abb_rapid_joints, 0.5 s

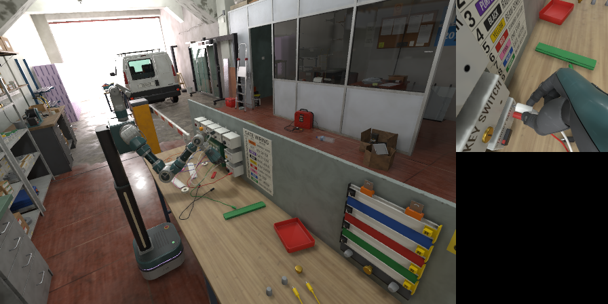R joints 23 24 22 105 0 -96 79, 552 -467 1060, 58 17 -80, 0 -98 -21, 2, tips 16 35 124, 16 60 126, 7 45 62, -10 43 56, -22 42 51. Torso joints 801. Base. Camera -6 -1667 1763, 40 81 -44, 86 -49 -11
MoveAbsJ [22.5,23.7,22.3,104.8,-0.1,-96.2,79.2], vmax, fine, tool0;
g_MoveTo 2.1;
Set_thumb [15.5,35.2,124.4];
Set_index [16.1,59.7,125.7];
Set_middle [6.9,44.9,62.1];
Set_ring [-10.0,43.2,55.7];
Set_little [-21.8,41.8,50.6];
Set_torso [800.7];
Set_base [0.0,0.0,0.0];

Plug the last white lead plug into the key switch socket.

MoveAbsJ [26.3,24.1,18.9,100.8,-3.4,-99.3,80.4], vmax, fine, tool0;
g_MoveTo 0.1;
Set_thumb [17.0,45.5,121.3];
Set_index [17.7,49.2,122.4];
Set_middle [6.8,45.0,62.1];
Set_ring [-10.1,43.5,55.6];
Set_little [-21.4,41.8,50.5];
Set_base [0.0,0.2,0.0];
